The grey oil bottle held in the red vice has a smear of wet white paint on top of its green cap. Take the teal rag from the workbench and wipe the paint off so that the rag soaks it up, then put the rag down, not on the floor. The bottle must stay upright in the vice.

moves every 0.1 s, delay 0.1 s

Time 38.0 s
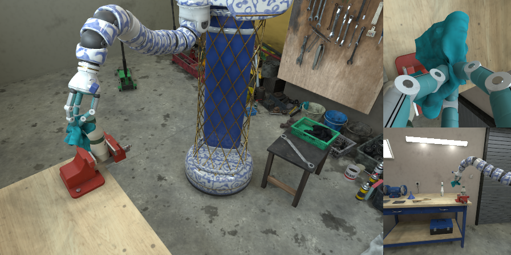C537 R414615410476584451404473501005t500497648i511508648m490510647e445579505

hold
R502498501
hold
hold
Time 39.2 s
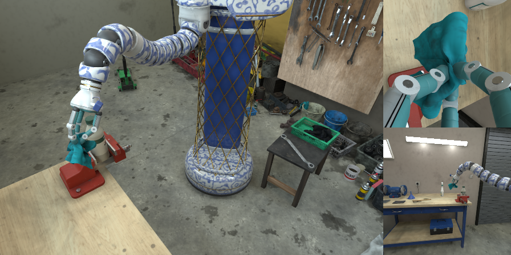C537 R416626399477580445405470497005t500497648i511508648m490510647e449591499

R507554473493495503500
R507558476495495503500
R506559479496497502500
R505560484
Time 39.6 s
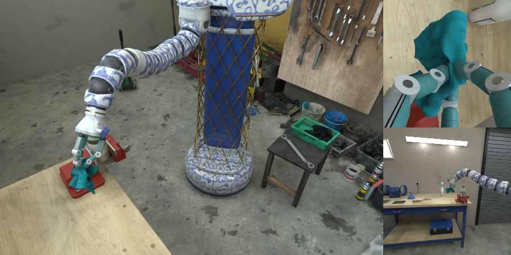C537 R418644390478576439406468494005t500497648i511508648m490510647e451605496

R504561489e503532495
R503561492e501531495
R502559496e501529497
R502552498e500527498
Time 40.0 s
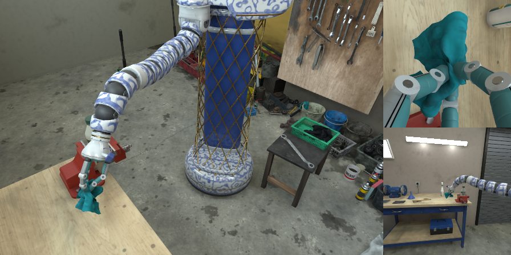C537 R419665386478575438406467493005t500497648i511508648m490510647e452615494

R501543500
R501536501
R501527501
R501520501
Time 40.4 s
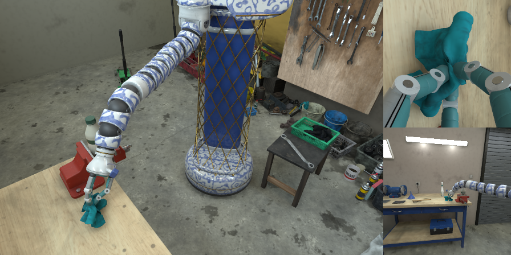C537 R419679385478575438406467493005t500497648i511508648m490510647e452624494

hold
hold
hold
hold
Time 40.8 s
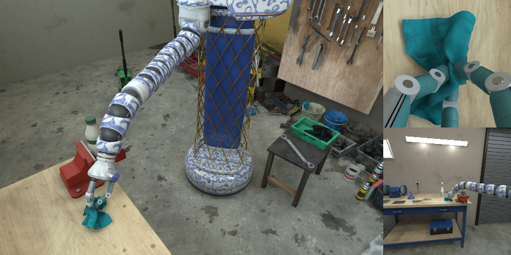C537 R419683385478575438406467493005t500497648i511508648m490510647e452626494

hold
Rt500525483i470481475m527479477
Rt500504493i488491489m510489490
Rt500480499i509503497m489501498
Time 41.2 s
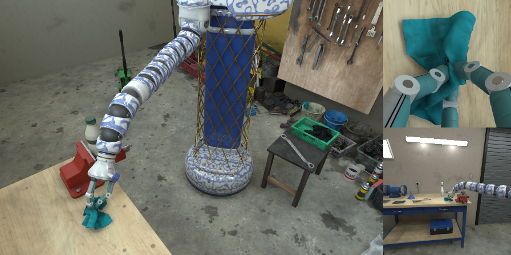C537 R419683385478575438406467493005t500496648i511508648m490510647e452626494

Rt500475500i517509499m481507500
Rt500475500i520512501m480510501
Rt500485500i513507502m488507502
Rt500494500i505503501m496502501
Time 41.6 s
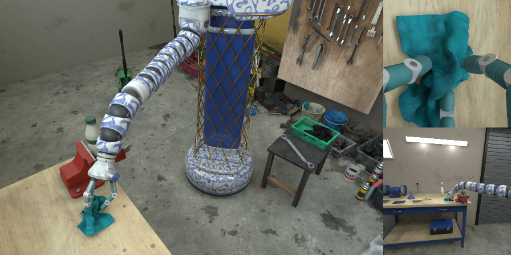C537 R419683385478575438406467493045t500470646i527516646m473516646e452626494

hold
Ri499500500
hold
R502495502
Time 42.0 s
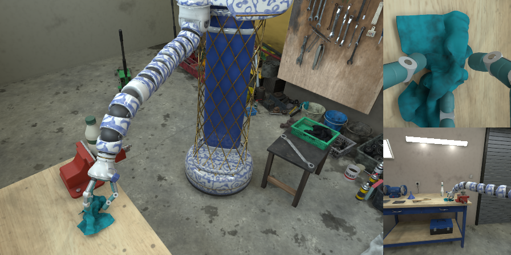C537 R419683385478575438406467493051t500466647i529517647m471517647e452626494

R502489502
R502480503
R502470504
R502464506
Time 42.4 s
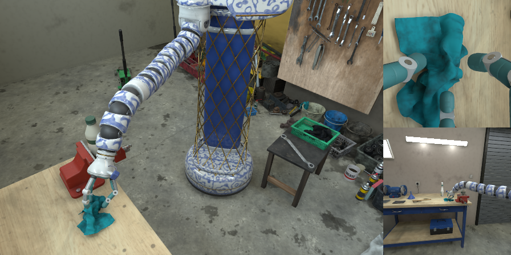C537 R419679385478575437406467494050t500466647i529517647m471517647e452626494

R503460506
R504457505
R504458505e498476500
R503457505e496474501
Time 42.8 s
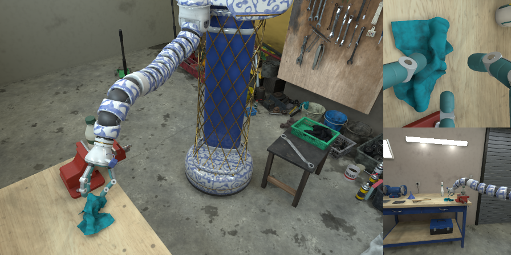C537 R419667387478575438406467493050t500466647i528517647m471516647e452624495

R503459505
R502465505
R502472503
R502480503
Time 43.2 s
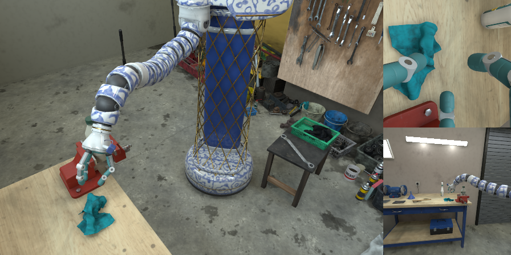C537 R420654388478575437406467493050t500466647i528517647m471516647e452616496

hold
hold
hold
hold
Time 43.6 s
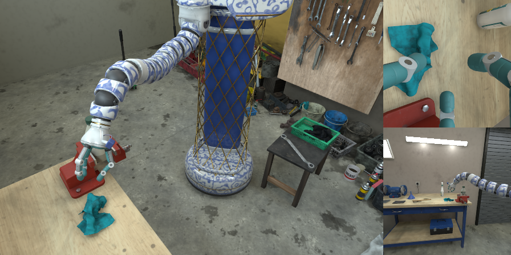C537 R420651389478575438406467493050t500466647i528517647m471516647e452614496

hold
hold
hold
hold
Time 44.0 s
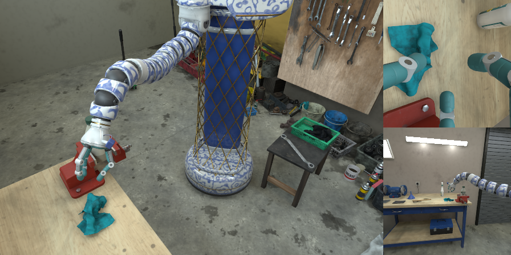C537 R420651389478575438406467493050t500466647i528517647m471516647e452613496

hold
hold
hold
hold
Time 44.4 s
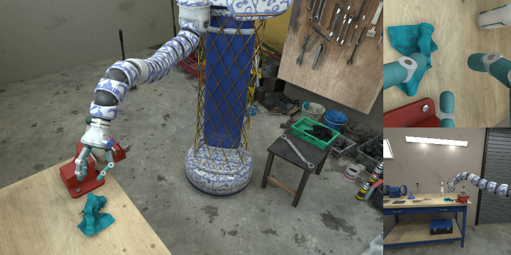C537 R420651389478575438406467493050t500466647i528517647m471516647e452613496

hold
hold
hold
hold
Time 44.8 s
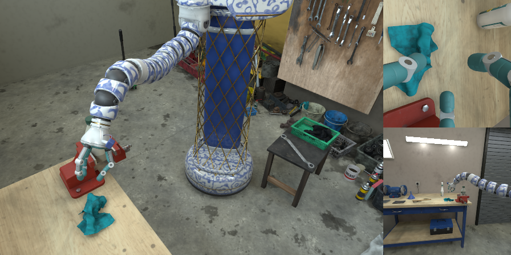C537 R420651389478575438406467493050t500466647i528517647m471516647e452613496

done
